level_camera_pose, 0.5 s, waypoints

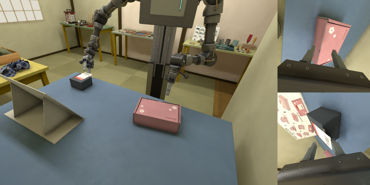R -388 493 1013, 7 44 -89, 22 87 45, 50. L 203 460 705, -24 81 -54, -21 -59 -78, 55. Base. Camera 586, 3 55 83, 100 -6 0
R403623503507544411522587545050 L551615426476581446479441422055 B500500500

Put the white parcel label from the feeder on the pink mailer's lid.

R403623503507544411522587545000
